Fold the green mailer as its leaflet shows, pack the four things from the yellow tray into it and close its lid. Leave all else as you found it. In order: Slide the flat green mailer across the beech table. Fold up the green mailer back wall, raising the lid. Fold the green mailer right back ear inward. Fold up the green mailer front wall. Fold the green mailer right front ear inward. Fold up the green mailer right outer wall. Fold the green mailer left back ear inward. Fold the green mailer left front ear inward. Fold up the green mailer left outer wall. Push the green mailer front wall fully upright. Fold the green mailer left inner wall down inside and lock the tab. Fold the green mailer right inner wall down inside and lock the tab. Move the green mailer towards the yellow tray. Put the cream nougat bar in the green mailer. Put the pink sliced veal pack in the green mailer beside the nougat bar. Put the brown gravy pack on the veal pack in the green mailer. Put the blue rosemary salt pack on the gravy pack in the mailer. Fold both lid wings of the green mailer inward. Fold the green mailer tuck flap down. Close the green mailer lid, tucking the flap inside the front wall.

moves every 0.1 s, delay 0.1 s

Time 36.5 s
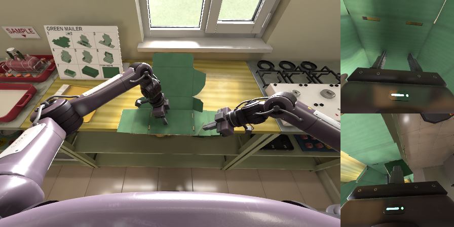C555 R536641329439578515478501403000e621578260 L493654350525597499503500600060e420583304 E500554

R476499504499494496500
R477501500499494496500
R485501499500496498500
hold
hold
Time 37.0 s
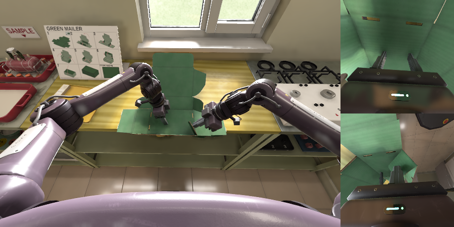C555 R525640331443582507488501401000e614583271 L493654350526597499503500600060e421583303 E500554

hold
hold
hold
R499502501
hold
hold
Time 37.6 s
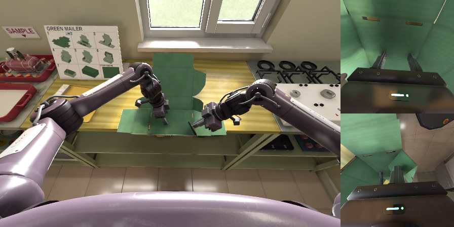C555 R525640331442581507488501401000e614583271 L493654350526597499503500600060e420583304 E500554

hold
R509495490502505504500
R520490480504510509500
R526490476505512512500
R525495479506511512500
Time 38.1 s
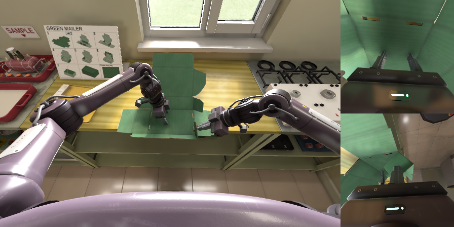C555 R531638325437576516478503402000e620579261 L493654350526597499503500600060e420583303 E500554

R525506487506511512500
R526516494506511512500
R528522497506512512500
R529523498506512512500
R528522498506512511500
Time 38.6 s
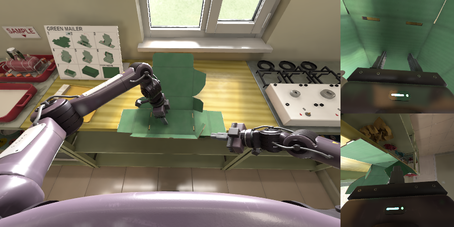C555 R546644319428558538457506410000e628559241 L493654351526597499503500600060e420583304 E500554

R526522499506512511500
R520521502506512512500
R513520505506512512500
R506518509506512511500
R501517513506512511500
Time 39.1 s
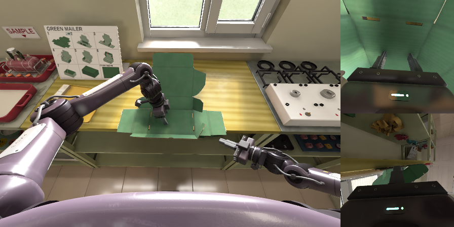C555 R557656319428536560437504422000e628565240 L493654351525597499503500600060e420583304 E500554

R494514523504509509500
R488506532503506506500
R486488527
R487473516499499499500
R484470510495495495500
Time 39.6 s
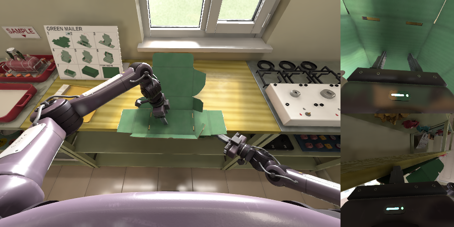C555 R553657331432525569428500430000e623581241 L493654350525597499503500600060e420583304 E500554

R477472512492493491500
R472478510491491489500
R471486504490491488500
R475491500490491488500
R476493498491491488500
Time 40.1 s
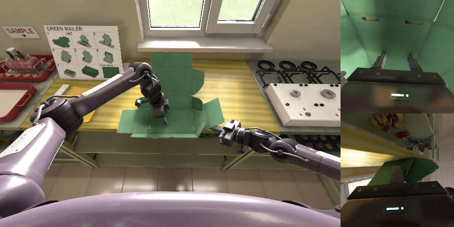C555 R542646334430546555438500421000e626571244 L493654351525597500502500600060e420583303 E500554

R472490498494492492500e496507515
R465487498497493496500
R460487499
R463485499500498499540
R485472499500498499540
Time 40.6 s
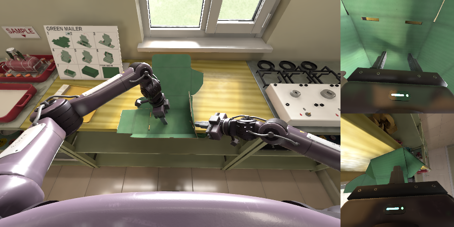C555 R526641334431558543447500415000e624576251 L492654351525597500503500600060e420583303 E500554

R508459500499497498540
R517454502498495494540
R512454504497492491540
R502461507496491488530
R494472511496490486500
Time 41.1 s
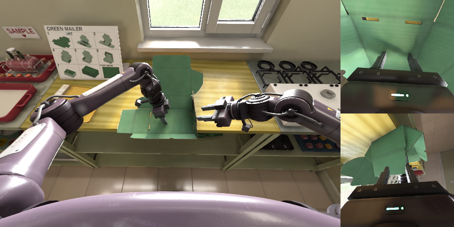C555 R529619335434566535455503411052e625570253 L493654351525597500503500600060e420583304 E500554

R488486514495489485500
R484498517495489485500e468507559 L499514497500501500460
R481507518496489485500e466495557 L496496499500500498460e490491500
R479511518496489485500e464484553 L491477502501499495460e480475503
R479511517496489485500e461476549 L482462506501499492500e470467500
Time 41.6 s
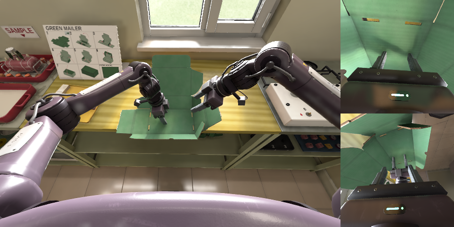C555 R522616342449584517476504403061e612572279 L491652350527596499502500600052e419581302 E500554

R479513515496490485500e459473543 L472463505501498491460e465467494
R481525512497491486500e460476535 L462475505501497490470e462474487
R484537510498492489500e463480527 L456487507500497490500e464486481
R489547506498495492500e472489518 L454493509500497489500e469496479
R493551502499497495500e478504511 L456494510501497489500
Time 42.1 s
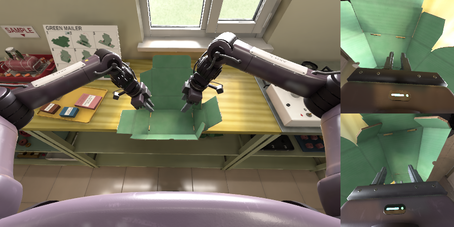C555 R513630350469595503494501400061e592560300 L474638354543590502498499600020e399567297 E500554

R495553499500498497500e482516507 L457495512501497489500
R496550498500498498500e483520505 L459497515501497488500
R498535499500499499500e487516503 L466502524501496486500
R499519499e492511501 L475508533501495485500
R501511499500500500500 L485512538501495485500
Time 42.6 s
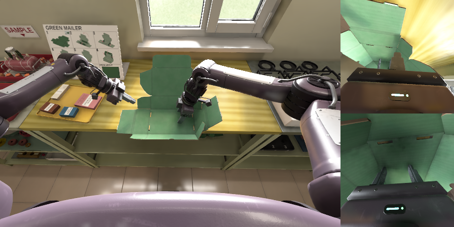C555 R510654351474597501497500400061e583566304 L452638365563577507491499600000e389568287 E500554

R501510499 L491514538501496486500e538506530
R501513499 L495510527501497490500e532503525
R501516499 L498502513e516500512
hold
R501517498
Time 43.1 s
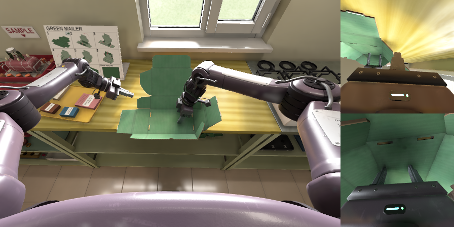C555 R510654352473596501497500400061e582567305 L448642379576564511486499599000e401570299 E500554

hold
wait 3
L500501501
L500501502
hold
L501501502
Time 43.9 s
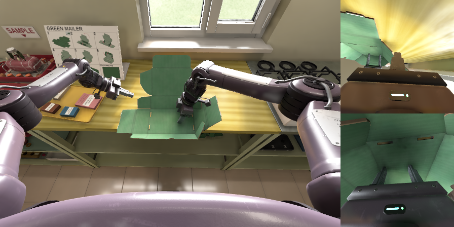C555 R510654352474596501497500400061e582567306 L448642380576565512485499599000e402570299 E500554

hold
hold
L503514499500499500500
L507527497500498500500
L516526497
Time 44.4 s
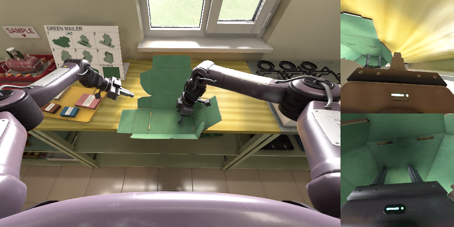C555 R510654352474596501497500400061e581567306 L448645380575565512485499599000e403571300 E500554

L526516499
L532508500
L531501499500499500500
L520495493499498500500
L513492485499497501500
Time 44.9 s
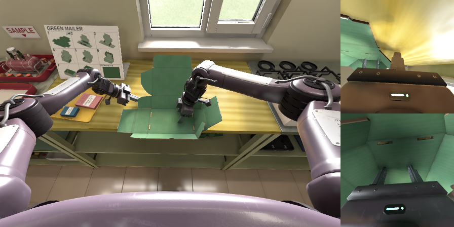C555 R511654352474597501497500400061e582567306 L458652380575565514482499598000e405577298 E500554

L510490482499493502500
L511489481499489503500
L513489482498486504500
L516489485498486504500
L518490488498486504500
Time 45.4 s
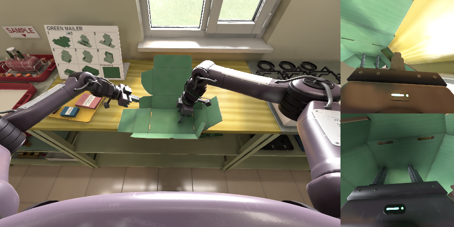C555 R510654353474597501497500400061e582567306 L461645372569568526466500594000e390580285 E500554

L518490490498485503500
L519492493498485503500
L521494496498486503500
L523498499498486502500
L520500499499487502500
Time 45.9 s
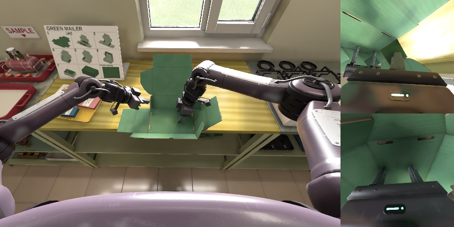C555 R510654353474597501497500400061e582567306 L471640367555573540441500581000e387582281 E500554

L499496488500494501500
L477492475500502500500e476486477
L467493467500506499500e470480468
L469497463500508499500
L473501461500507499500
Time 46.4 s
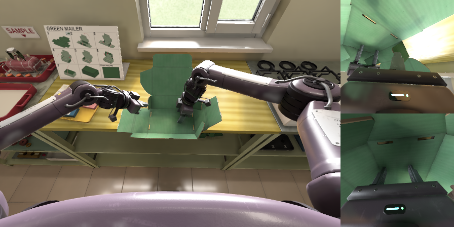C555 R510654353474596501497500400061e581567306 L467637357551574544435499576000e380578273 E500554

L475503460500507499500
L477504459500507499500
L479504459500507499500
L485504456500507500500
L492504454500507500500
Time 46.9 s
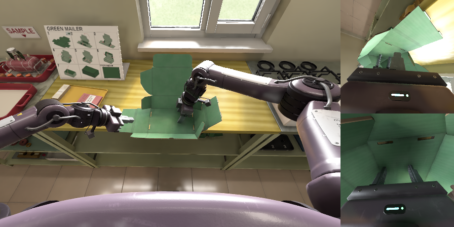C555 R510654353474597501497500400061e581567306 L453638335558573537446500584000e369566253 E500554

L500505453500507499500
L507507456500508499500
L521513469500510499500
L532520486501510499500
L528529505500508499500
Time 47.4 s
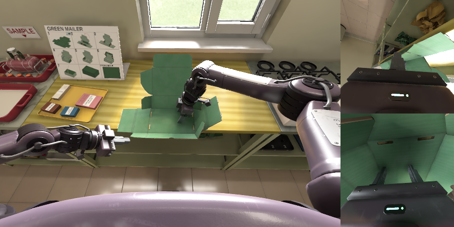C555 R510654353474597501497500400061e581567306 L455642312563572529459500591000e367557243 E500554

L515531519500504499500
L501515522500502500500
L493495518
L493485517499503502500
L497484517499505504500
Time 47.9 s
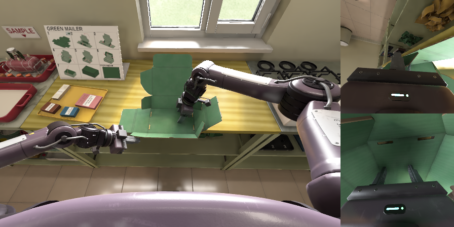C555 R510654353474597501497500400061e581567306 L461651318566571524467499594000e369569252 E500554

L504484518499506505500e506505520
L509485517498506505500e508506524
L514487515498506505500
L517488513499507504500
L520491509499507504500
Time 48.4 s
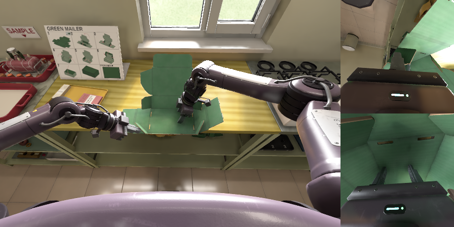C555 R510654353474597501497500400061e581567306 L464643327562577515477500597000e373572262 E500554

L522494506499507505500
L525499503500507505500
L524501500500506503500
L515502499500503502500
hold
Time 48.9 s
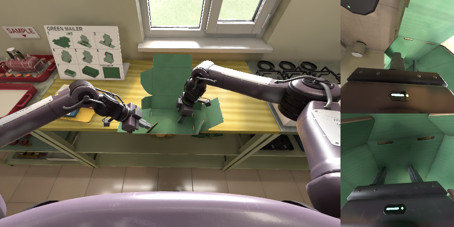C555 R510654353474597501497500400061e581567306 L475640329557582506490499600000e381577276 E500554

L501501500
hold
hold
hold
hold
L500502501
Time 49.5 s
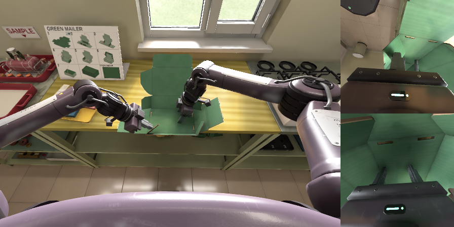C555 R510654353474597501497500400061e581567306 L476640329557582506491499600000e382578277 E500554

hold
hold
hold
L490495490502496495500
L479490480504491490500
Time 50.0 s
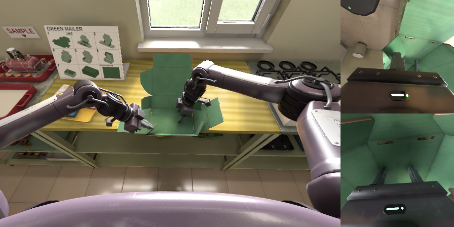C555 R510654352474597501497500400061e581567306 L476640329558582507490499599000e382578277 E500554

L474490477505489488500
L474495481505489488500
L474506490505488488500
L474517497505488488500
L472522501506489488500
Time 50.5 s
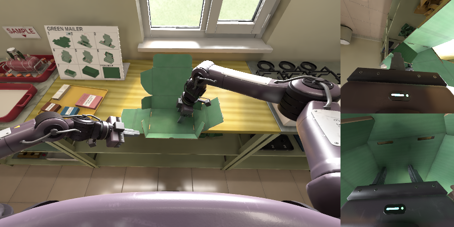C555 R510654353474597501497500400061e581567306 L462640320570566527468495595000e368565250 E500554

L471523502506489488500
L471524502506488488500
L473523503506488488500
L480521505506488488500
L488520508506488489500
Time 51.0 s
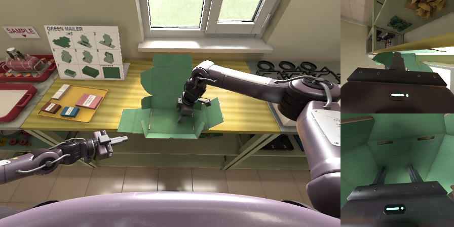C555 R510654353474597501497500400061e581567306 L446652321574545549448494585000e367562243 E500554

L494519510505488489500
L499517513505489489500
L507513523505491491500e511534511
L513506532503494494500
L514489527501498497500
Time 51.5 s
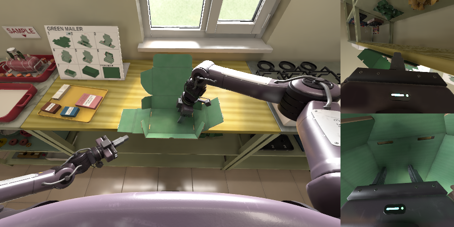C555 R510654353474597501497500400061e581567306 L446661329571526566432499573000e371578247 E500554

L513473515499501500500
R500517497 L517470510496504505500
L524472511493507509500
L529478509491509511500
L527486503490510513500
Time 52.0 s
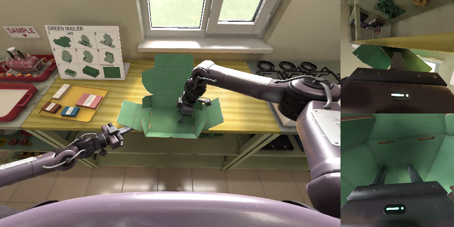C555 R511654353474597501496500400061e582567306 L455649336572536560436499577000e371574249 E500554

L525491498490510513500
L524493497491509512500
L529491497494508508500
L535488497497507504500
L540486498
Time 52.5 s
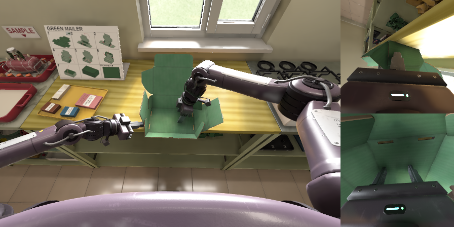C555 R510654353474597501496500400061e582567306 L468644335571557542449500586000e371573255 E500554

L538484499500502501500
L518472499500502501500
L493460499500503503500
L483455501499505506500
L487456503497507509500
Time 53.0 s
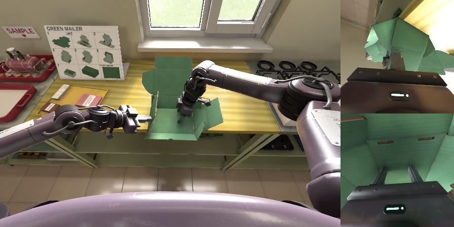C555 R510654353474596501497500400061e581567306 L475629335570561538453498588000e372573260 E500554

L496462504496509513500e506488525
L505472502496510515540
L510484497496510515540
L513494492495510515540
L514502489495509516540
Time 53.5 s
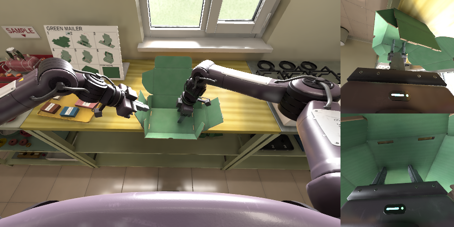C555 R510654353474596501497500400061e581567306 L476614335558578523470495595000e376567272 E500554

L516507486496509516540e528491540
L517509486496510515540e528484537
L517512486496510515540e532482536
L517518485496510516531e535482534
L517524485496509515500e536480530
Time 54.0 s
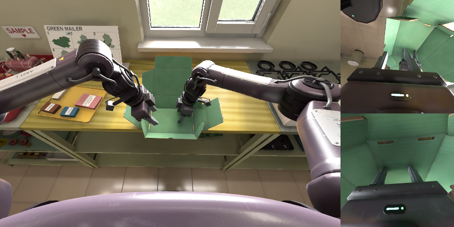C555 R510654353474596501497500400061e581567306 L484619327535593508489496599061e391561293 E500554

L517534486497508513500e538482527
Re499507499 L515540488497507511500e537485522
L508527493498504507500e523491514
Le507497505
L500500500
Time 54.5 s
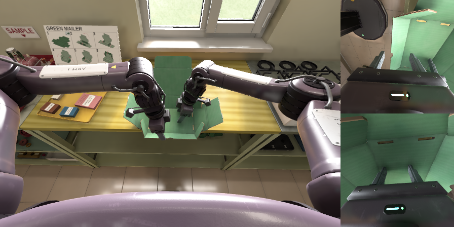C555 R509654353473596501497500400061e581566306 L491634321516599500501500600070e409553305 E500554

hold
L500502501
L499512502e501500500
L498524504e502505501
Re498509499 L499528505e503511501
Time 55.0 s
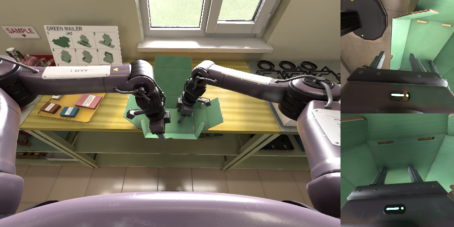C555 R510654353474596501497500400061e581566306 L491637321516599500501500600070e410552306 E500554

L499527506
L499522512
L499516517
L500508513
L500504508501500500460
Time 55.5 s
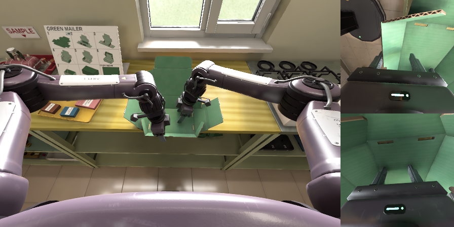C555 R510654353474596501497500400061e581567306 L491649327517599499502500600071e412558307 E500554

L500502503501500500460
L500501502500499500460
hold
L499500501500500500460
L499501501501500500460
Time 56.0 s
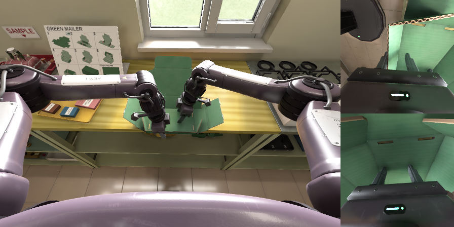C555 R510654353474596501497500400061e581567306 L491649328517599500501500600038e413559307 E500554

L500501501500500500469
hold
hold
hold
hold
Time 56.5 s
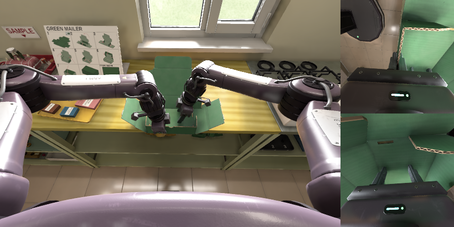C555 R510654353474596501497500400061e581567305 L491649328517599501501499600003e413559307 E500554

hold
hold
hold
R502496496
R503476496500499500504
R502456498
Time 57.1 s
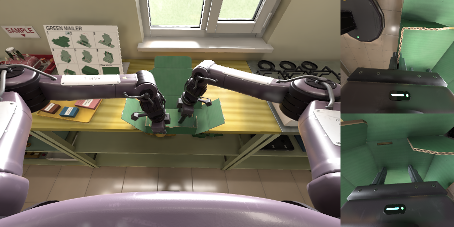C555 R511652351474597500497499400061e582566304 L491649327517599500502499600003e413558305 E500554

R504449498501500500500e507469501 L499500498
R508452502501500498500e502459502 L499501504
R512458510500500497500e496459502 L499501512
R519473522499500494500e484466505 L499502518
R526488533499499491500e473475508 L500502520
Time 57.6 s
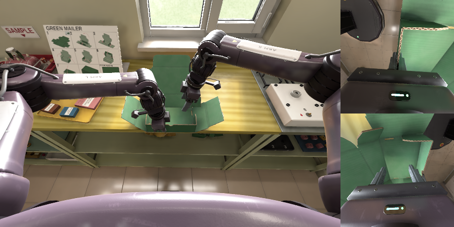C555 R515628354477597501498501400065e585549304 L491649331517599500501500600003e414558306 E500554

R529497539500499490500e464480510 L500502521
R530501539500500489500e459488510 L500503519
R530502539500500489500e453497510 L500502511
R528502536500499490500e449506509
R516500521501499494500 L499502500
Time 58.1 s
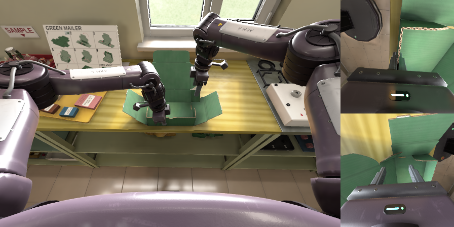C555 R531627375496600500498499400065e567540308 L491649339516599499501500600003e417558307 E500554

R504499505
hold
R501500498
hold
hold
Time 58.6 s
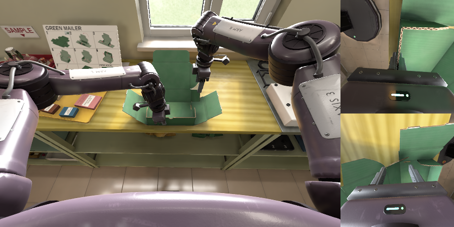C555 R534627379499600500499500400065e559541309 L491649339516599500501500600003e417558307 E500554

hold
hold
R500500496
R500499495
R501499496
hold
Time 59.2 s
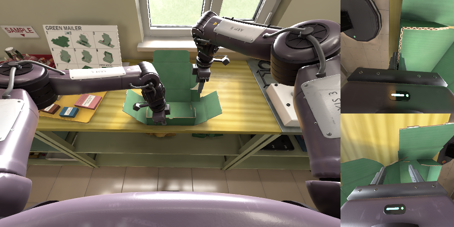C555 R534627378499600500499500400065e560540309 L491649339516599500501500600003e417558307 E500554

hold
hold
R499511498
R499522498
R499526498
R498523497
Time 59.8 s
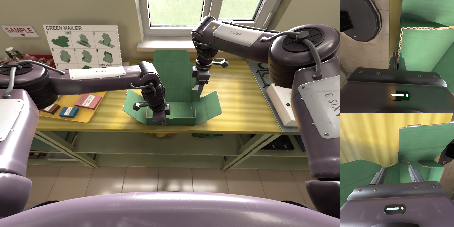C555 R534631378499600500499500400065e560543310 L491649339516599500501500600003e417558307 E500554

R498511491500499499500
R498498485
R497493481500500500500
R495494479
R495497479
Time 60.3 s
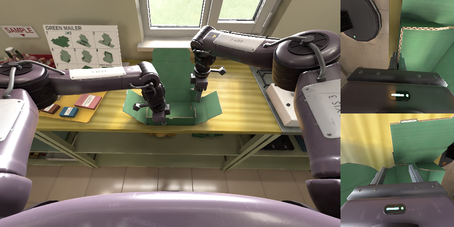C555 R533636373500600500500500400065e565544309 L491649339516599500501500600003e417558307 E500554

R495499480
R494502480
R494504481
R495507481e505501499
R496509483
